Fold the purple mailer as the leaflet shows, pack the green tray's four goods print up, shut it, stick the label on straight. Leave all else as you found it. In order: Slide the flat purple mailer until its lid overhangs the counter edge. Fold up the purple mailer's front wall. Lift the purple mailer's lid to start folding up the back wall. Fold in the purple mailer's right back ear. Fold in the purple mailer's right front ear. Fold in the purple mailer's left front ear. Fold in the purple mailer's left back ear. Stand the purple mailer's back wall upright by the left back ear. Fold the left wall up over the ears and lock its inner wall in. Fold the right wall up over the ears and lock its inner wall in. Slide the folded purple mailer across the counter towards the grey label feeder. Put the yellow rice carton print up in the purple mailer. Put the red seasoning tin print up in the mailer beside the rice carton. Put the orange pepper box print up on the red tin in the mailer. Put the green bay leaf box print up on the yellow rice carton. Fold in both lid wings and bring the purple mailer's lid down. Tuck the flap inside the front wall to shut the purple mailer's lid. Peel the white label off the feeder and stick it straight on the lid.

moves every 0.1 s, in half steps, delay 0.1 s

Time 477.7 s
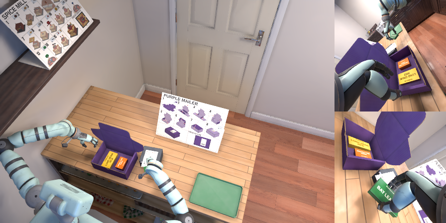C552 R469862425501600499476501597040t513510605i518562605m504563606e513843345 L382846454500600500400500492040t512487604i518435605m504434605e297789418

R395500541501458502500
R397500540501458502500
R398498542503458501500
R398498542503458501500e421502566
R398500542501458502500e413498563
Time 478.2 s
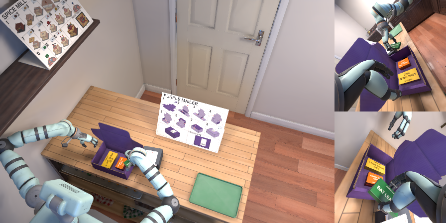C552 R437862439501600500436501576040t513510605i518562605m504563606e497843366 L382846454500600500400500492040t512487604i518435605m504434605e296789418

R398500542501458502500e408488559
R400498541501458502500e402480555
R403504539503460501500
R409512538503462501500
R433530526503472501500
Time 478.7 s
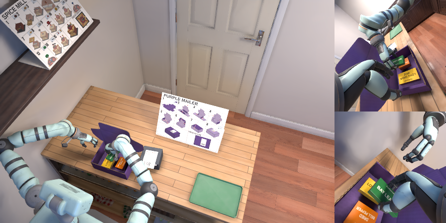C552 R409864451501600499410501545040t513510605i518562605m504563606e470839382 L382846454500600500400500492040t512487604i518435605m504434605e297789418

R467554510501486502500e456504506
R494564501e487514497
R504562498e497516495
R505548497e498512496
R503532496e496508497
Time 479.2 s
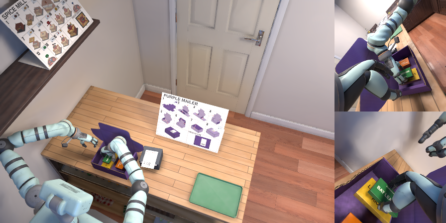C552 R402879454500600499406500535040t513510605i518562605m504563606e459839384 L382846454500600500400500492040t512487604i518435605m504434605e297789418

R501516497
hold
hold
hold
hold
hold
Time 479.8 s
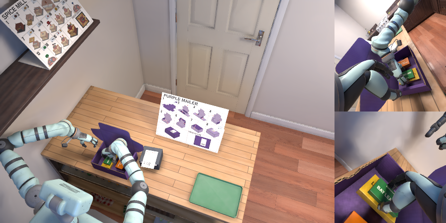C552 R402883454500600500407500536040t513510605i518562605m504563606e459841383 L382846454500600500400500492040t512487604i518435605m504434605e297789418

R502496495
R504496494
hold
hold
hold
hold
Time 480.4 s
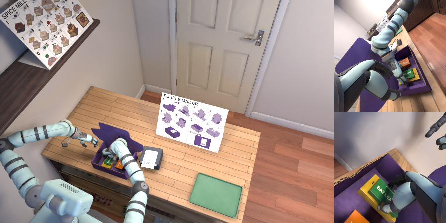C552 R402883453500600500407500536040t513510605i518562605m504563606e459841383 L382846454500600500400500492040t512487604i518435605m504434605e297789418

Le498516505
Le495532509
Le493536508
Le495536509
Le495538509
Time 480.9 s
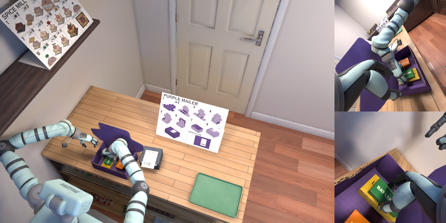C552 R402883453500600500407500536040t513510605i518562605m504563606e459841383 L382846454500600500400500492040t512487604i518435605m504434605e295795419

Le495542509
Le498544510
Le498548510
Re496500500 Le502556513
Le506562513
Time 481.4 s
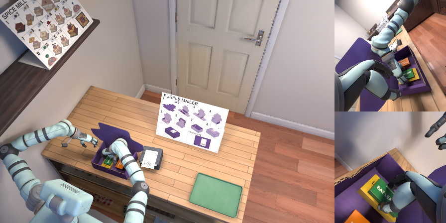C552 R402883453500600500407500536040t513510605i518562605m504563606e459841383 L382846454500600500400500492040t512487604i518435605m504434605e294806421

L503496496e512572514
Le519582515
Le525590514
Le536592514
Le546590511
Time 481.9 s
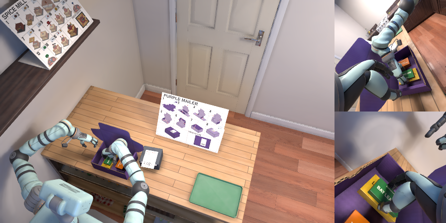C552 R402883453500600500407500536040t513510605i518562605m504563606e459841383 L382846454500600500400500492040t512487604i518435605m504434605e297826424

L501496497e537562506
Le518526505
hold
Rt502512499m500494498
hold
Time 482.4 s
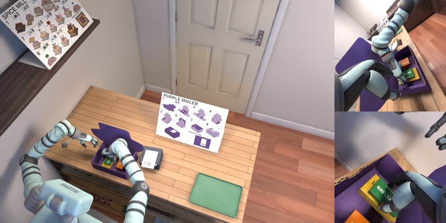C552 R402883453500600500407500536040t513510605i518562605m504563606e459841383 L382846454500600500400500491040t512487604i518435605m504434605e304840426

Rt501509499i500495499m500496499 Lt500503500i500497500m500497500
Rt499503500i500499500m500499500 Lt500509500i500491500m500492500
Rt499500500i500501500m500501500 Lt500514500i500486500m500487500
Rt499499500i500502500m500502500 Lt500515500i500485500m500485500
Rt499498500i500502500m500502500
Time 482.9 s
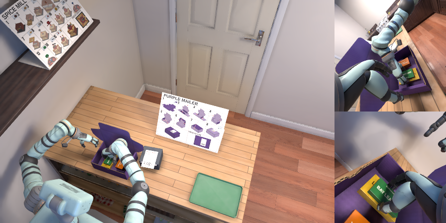C552 R402883453500600500407500536042t513509605i518563605m504563605e459841383 L382846454500600500400500492055t512494605i518426606m504427605e304840426

Rt500498500i500502500m500503500
Rt500494500i500508500m500508500
Rt500490500i500513500m500513500
Rt500486500i500517500m500517500
Rt500491500
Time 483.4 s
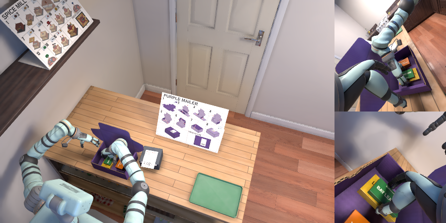C552 R402883453500600500407500536056t513503605i518572606m504572606e459841383 L382846454500600500400500492076t512505605i518416606m504417605e304840426

Rt500497500
Rt500501500
hold
hold
R500492496 L501494497502502499500
R500474496 L504490503510508497500
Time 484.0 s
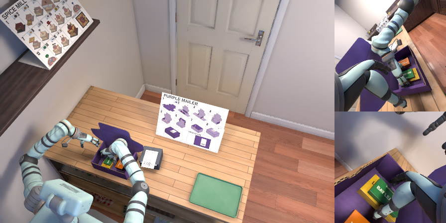C552 R402883453500600500407500536076t513495605i518584605m504584606e459841383 L382846454500600500400500492076t512505605i518416606m504416605e304840426

R503450496502500499500 L507486510518514496500
R506430495502502499500 L508484512522518496500
R516422488502506499500 L507482510522518496500
R541426475505516497500 L507482510520518495500
R565438464509526496500 L508484512520518495500
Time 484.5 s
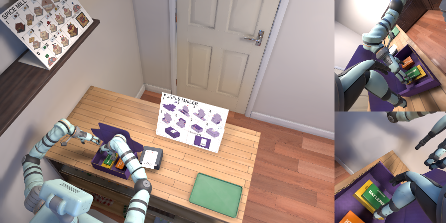C552 R403871453501600501407500537076t513495605i518584605m504584606e464835384 L383843457504599513400504503076t512505605i518416606m504416605e306842426

R577448457510530493500 L510484511522516496500
R579452457510530493500 L507484510522516496500e521518503
R578450459510528493500 L505484511521518497500
R576450465513522491500 L505486511520518495500
R569448477522508489500 L506486513520516495500
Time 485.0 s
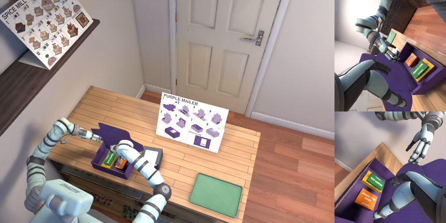C552 R422855444507599509419500559076t513495605i518584605m504584606e489830376 L385839462513594531402506521076t512505605i518416606m504416605e311846427

R558446491529490486500 L506484513522516496500
R541452506531474482500 L506484513522518496500
R525460519531464482500 L506484513520518495500
R520464523531462482500 L506486513520516495500
R520464523533462481500 L505486511522516496500
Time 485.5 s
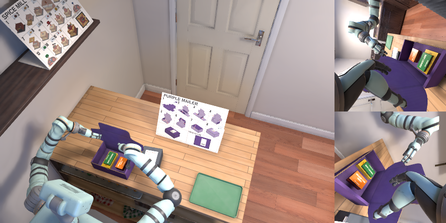C552 R438841443517591538413496549076t513495605i518584605m504584606e499828369 L387835467525585547409504540076t512505605i518416606m504416605e315849428

R520464522533460481500 L505484511522518496500e526514503
R518466518530464483500 L507484510518516496500
R512478510518480491500 L504490504510508497500
hold
hold
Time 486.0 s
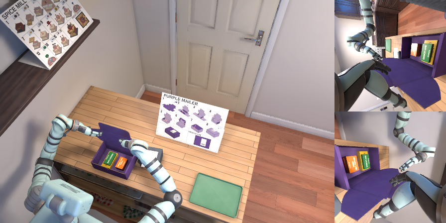C552 R442832450513575565402500519076t513495605i518584605m504584606e500829368 L389832471535575556415500553076t512505605i518416606m504416605e320852428

hold
R501498497
hold
L504496496
hold
hold
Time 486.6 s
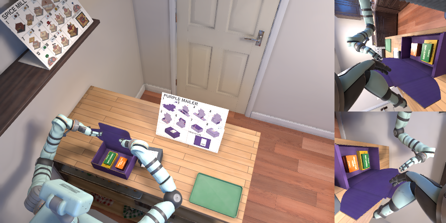C552 R442832450513575565402500519076t513495605i518584605m504584606e500830368 L389832470535575556415500553076t512505605i518416606m504416605e320852428

R502500499502496499500 L502498499502502499500m500501500
R506516513506484499500t500505500i500495500m500496500 L507516510505514497500t501495500i499505500m500505500
R512534525509472500500 L513534522508524494500
R512544530509468500500i500496500m500496500 L515542530508528494500m500505500
R511544528509472500500t500504500i500496500m500496500 L513544527507526496500t500496500i500504500m500505500
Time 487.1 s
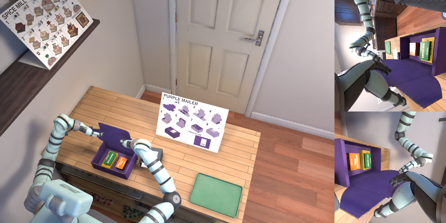C552 R443837453505572569400500507069t513499605i518580606m504581605e498834368 L391836473543572555421500561068t513501605i518420606m504420605e323855428

R507536519504482500500t500504500i500496500m500495500 L511536517502518499500t500495500i500504500m500505500
R502526508497490499500t500504500i500496500 L508526507497510504500i500504500m500505500e520506504
R496520497490504498500t501499500i500496500m500495500 L504518496495496507500t501501500i500504500m500505500e511506499
R492516493487518500500i500496500m500495500 L504516489489482510500i500504500m500505500e500508496
R490512494483530502500i500496500 L504514489486470512500i500504499m500505500
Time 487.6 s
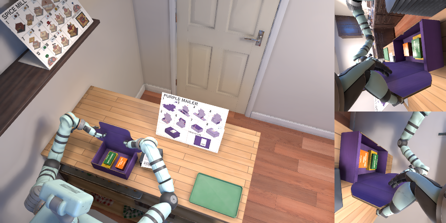C552 R444846458496572569400500494062t510501604i518574605m504577605e495838369 L394846477549572549430500571060t510498604i517426606m504425605e328858427

R491514495480536501500i500496500m500495500 L505514491484464512500i500504500
R492512497481540503500i500496500m499495500 L505510493483460511500i500505500m499505500
R494506496482542504500i500495500m499495500 L505508491484458508500i500505500
R493502495481542507500i500495500m499495500 L502504490483456506500i500505500m499505500e490498498
R494498492483542506500i500495500m499495500 L501498488482456504500i500505500m499505500e494494501
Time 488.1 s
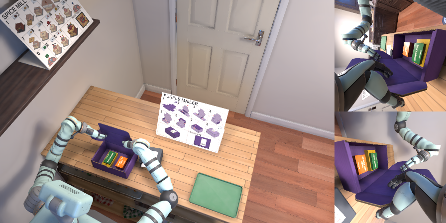C552 R442848456514583553403500525060t509498604i518568605m504572605e495834370 L393848474525583550411499545058t509501604i517433605m504429605e324857427

R493498490486542507500i500495500m499495500 L500496487482458504500i500505500e493488504
R492496488487540509500i500495500m499495500 L500494487484462503500i500505500m499505500
R492492488488530508500i500494500m499495500 L501492484486470503500i500505500m500505500
R491492487490522507500i500494500m500495500 L502492481487478502500i500505500
R488492486490512507500i500494500m500495500 L502494481487488500500i500505500m500504500
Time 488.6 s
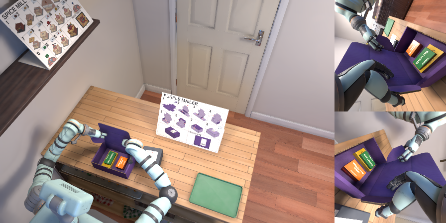C552 R441849453523591535417500555052t511499604i517561605m504567605e494829372 L393848471506591541401500514051t511501604i517440605m504434605e322853428

R488492486488502508500i500494500m500495500 L504492480487498500500i500505500m500504500
R488494486489494510500i500494500m500495500 L504492480487506502500i500505500m500504500
R488494486491490509500i500494500m500495500 L502494481489512501500i500505500m500504500
R491494487496486504500i500494500m500495500 L501494484494514501500i501505500m500504500
R492494488498484501500i500494500m500495500 L502492486498516501500i501505500m500504500
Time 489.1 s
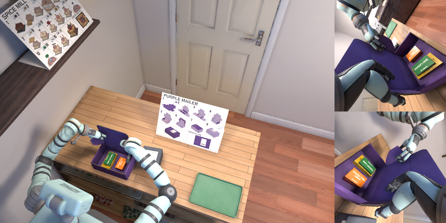C552 R437848450516596523418500558044t512499604i517551606m504559605e494827373 L393848466504596529401500511044t512501604i517448605m504441605e320849430

R496494491500484500500i500494500m500495500 L503494487500516500500i500505500m500504500
R496494493500486500500i500494499m500495500 L502494490500514500500i500505500m500504500
R498496492500488500500m500495500 L498494492500512500500i500506500m500504500
R501496493500492500500m500495500 L497496495500510500500m500504500e507504501
R504496494499496498500i500499500m500495500 L496498496m500504500
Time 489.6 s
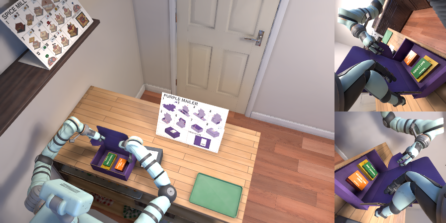C552 R435847448512596525411499545036t512498604i517543605m504551605e493828373 L393847464508596527403501525037t512501604i518455606m504447605e320848430

R506496495m500495500 Lm500504500
R505496493m500495500 L496496497m500504500
R504498494t500502501m500500499 L496496497m500504500
Rt501511501i500495498m500498498 Lm500505500
R501496497t501521500i499489495m500496497 L501496497m500505500
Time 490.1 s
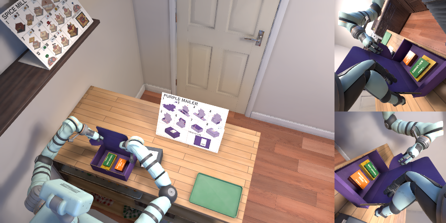C552 R437847447512596525410500544032t512499604i517542605m504544605e494828373 L392847464508596526404501527032t512501604i518458605m504453605e319849430

Rt501526498i499487493m500494497 Lt501495501i499504499m500500499
Rt501520498i499491495 Lt501485500i499510496m500501498
Rt501521495i499492496m501489498 Lt501476499i498514493m500503497
Ri499495498 Lt501476498i498513493m500505497
Rt502516495 Lt501477496i498509495m500508498
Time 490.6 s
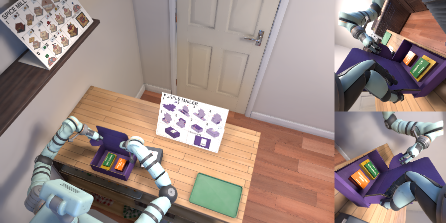C552 R437847447512596525410500544003t513518604i516530599m504539602e494828373 L392847464508596527404501527021t513494605i518464603m504456604e319849430

Rt503519494i499494496 Lt502480495i499504498m501511499
Rm501496498
Lt502483495i499505496m501505499
Lt502481495i499506496
hold
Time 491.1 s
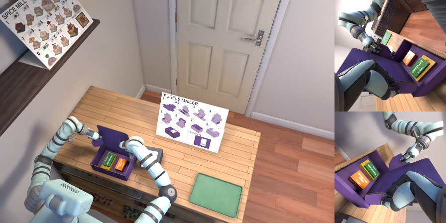C552 R437847447512596525410500544000t512520604i516529600m504534603e494828373 L392847464508596527404500527000t512481604i516471600m504466603e320849430

Lt502487497i500503498m501501499
Lt502485496i499504497m501502498
Rt503518495 Lt502483495i499506496m501503498
Rt503517495 Lt502482495i499507496m500504498
Rt503518495m501495497
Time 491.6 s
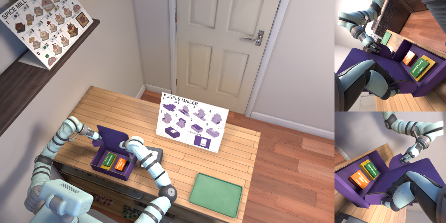C552 R437847447512596525410501544000t512520604i516529600m504534603e494827373 L392847464508596527404500527000t513480604i516471600m504466602e319849430

Lt502484496i499506496m501503498
R496498497503504501500t503519495 L504498496502496499500t502483496
R487500500506516499500 L514498488505482497500t502488497i499503498m500502499
R477504498513524498500e493514504 L521502479510472493500t502486497i499504498
R475512481521518498500 L512510465516478488500t502484496i499506497
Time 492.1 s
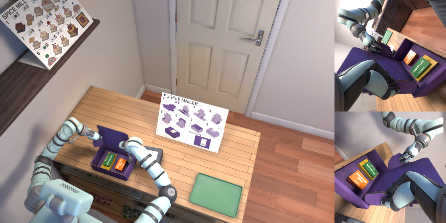C552 R436847447513596525411500546000t513520604i516529600m504534603e494828373 L392847464507596528403501524000t513481604i516471600m504466602e320850429

R479520466528510497500 L499518458522488485500t502481495i499508495m501502499
R482524460528502497500i499492495m500498499 L491524455522498485500t502482495e489570445
R486528458523494497500 L487526455519504488500t502481495e490568440
R489528461516490497500 L486526462516508492500
R494528465513488494500 L487526469513512496500i498509494
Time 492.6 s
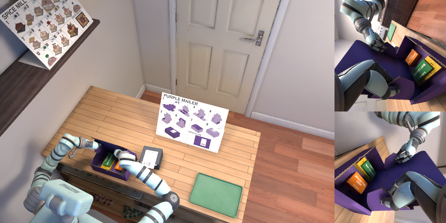C552 R430853440519587545416490554000t513521604i516531601m504532602e497838367 L392853454515587546401510513000t513480604i516470600m504468602e316865417

R496528473513488489500i498490494m500498498 L489528474517512498500
R498528479515488486500 L490528480521512501500
R499530480515488486500 L491528482521512503500
R500530482515490486500 L492528484521510503500e507540447
R498530483517490485500 L493528486523510502500
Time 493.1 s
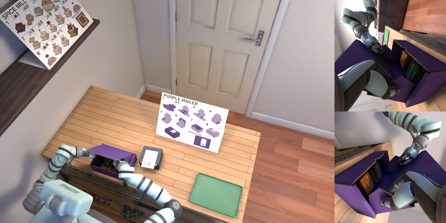C552 R429860434522578559410493543000t513520604i516530601m504532601e500846361 L389860448522578559404508525000t513480604i516470600m504468602e314876403

R499524485513490487500 L494524487521510501500
R499512489507494492500 L496514491
Li498511493
hold
Ri498490493m500499500
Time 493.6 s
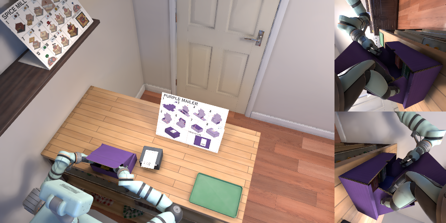C552 R429865432525569568407497536000t513520604i516530601m504532601e500851357 L388865446525569568405503532000t512480604i516470601m504468602e315883393

hold
Lt502490498i499506496
Lt500499500i500501500m500501500
Lt500501500i500499500m500499500
Lt500501500i500499501m500498500
Lt500501499i500498501m499497500
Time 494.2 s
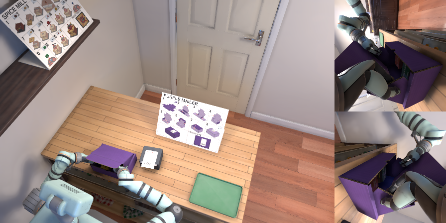C552 R429865432525569568407497536000t513520604i516531601m504532602e500851357 L388865446525569567405503532000t512482604i516470601m504468602e315883393

Lt501501499i500497501m499496500
Lt501505500i501485504m498487502
Lt501510500i501476504m498478503
Rt503518495i498489492 Lt501514500i501475503m499474503
Lt500515500i501475501m500478502
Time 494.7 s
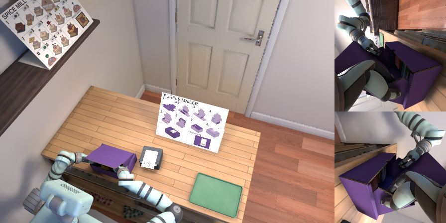C552 R429865432525569568407497536000t513520604i516530601m504532602e500851357 L388865446525570567405503532019t513488604i517456604m502455603e315883393

R499500498 Lt500515500i500475500m502480501
Lt500514499i500476500m501478500
Lt500509499i500479499m501477500
R499498498 Li500486498m500483499
hold
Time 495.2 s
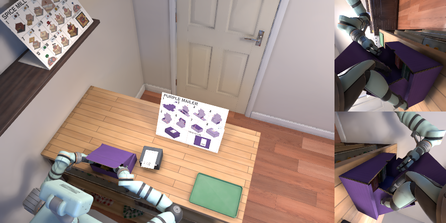C552 R429865431525569568407497536000t513520604i516530600m504532602e500851357 L388865446525570567405503532078t513510603i518418606m503420606e315883393

hold
Li500499500
hold
L494494492
L480488478
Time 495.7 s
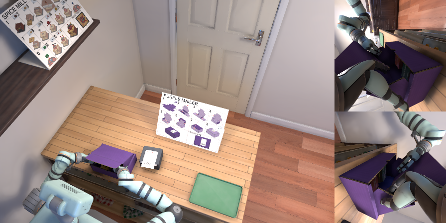C552 R429865431525569568407497536000t513520604i516530600m504532602e500851357 L388865446525570567405503532081t513511603i518410604m503411605e315883393

L468482471498500501500
Rt504518495i498488492 L458476474490498503500e455476504
L452474488476494505500e444454527
L445472507459490507500e433426549
L443468519449488510500e432406556
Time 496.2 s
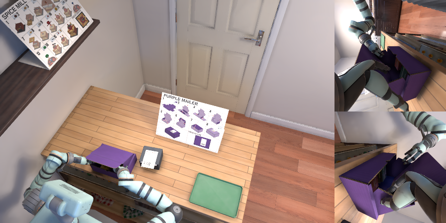C552 R429865431525569568407497536000t513520604i516530600m504532602e500851357 L377860441521579558404505529081t513511603i518411604m503411605e304876394

L445464525447488510500e441400552
L465458533447492510500e463394561
L502446546448500512500m500499501e501384589
L536440556452508515500e538386604
Ri498487491 L557442557454512516500e573404602
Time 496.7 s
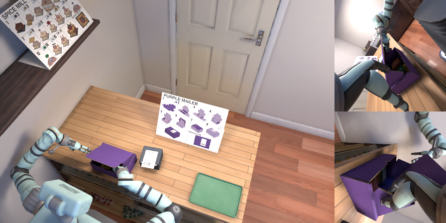C552 R428865432525569568407498537000t513520604i516530601m504532602e500851357 L368851449510598518402506520081t513511603i518411604m503410605e293847413

L573456540464512513500
L591484509478510509500
L600508486487510504500
L604518475493510504500
L597524470496510502500
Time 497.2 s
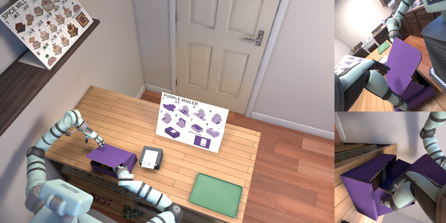C552 R428865432525569568407498537000t513520604i516530601m504532602e500851358 L388844456499599486404503528081t513511603i518411604m503410606e314833433

L580528467498508501500e564532513
L553532467498506501500
Rt504517495i498486490 L522534467
L503528474
L497512486
